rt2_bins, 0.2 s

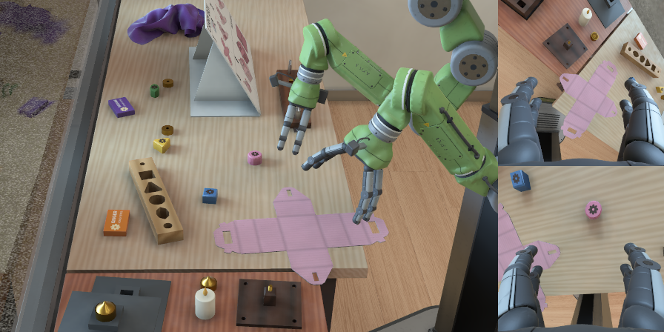R 316 -367 98, 26 3 -96, -61 -77 -19, 126, tips 18 -74 147, 18 74 147, -18 74 147, -18 -74 147. L 452 5 223, 42 -22 -88, 20 -92 32, 126, tips 18 74 147, 18 -74 147, -18 -74 147, -18 74 147. Base. Camera 1274 1043 1175, -42 -71 -57, -87 49 3

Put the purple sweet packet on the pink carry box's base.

0 128 128 128 128 128 128 0 128 128 128 128 128 128 128 128 128 128 128 128 128 128 128 128 128 128 0 128 128 128 128 128 128 128 128 128 128 128 128 133 87 134
